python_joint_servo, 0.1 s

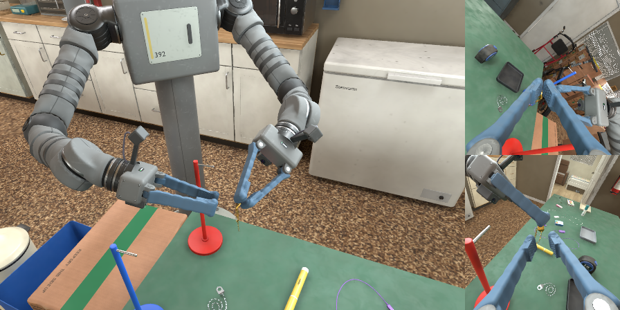R joints 52 30 -38 76 -98 58 -87, 729 -83 230, 45 84 -30, 87 -34 37, 23. L joints 50 17 -38 77 -119 47 -2, 755 -21 238, 58 -78 -25, -50 -58 64, 0. Camera 1142 -181 646, -76 27 -59, 36 93 -3
right.servo_j([0.900, 0.522, -0.669, 1.329, -1.704, 1.012, -1.523])
right.gripper.move(0.023)
left.servo_j([0.880, 0.292, -0.661, 1.342, -2.077, 0.816, -0.028])
left.gripper.move(0.000)

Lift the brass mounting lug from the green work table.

pass
